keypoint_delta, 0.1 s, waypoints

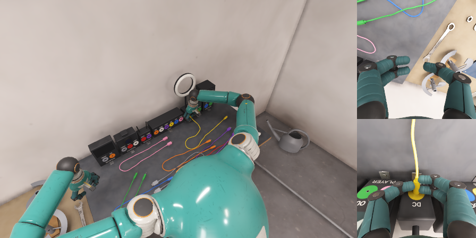R 30 957 932, -11 98 14, -77 1 -64, 4, tips 0 -11 129, 12 10 130, -12 10 131. L -460 818 360, -11 99 6, -52 -1 -85, 24, tips 0 21 130, 12 -20 131, -12 -20 131. Base. Camera 994, -4 72 69, 100 6 0

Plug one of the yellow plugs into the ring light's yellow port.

R498500505495500498502500504t500520484i500482489m500480488 L499501502498500496503500504t500500500i500500500m500500500 B501500500
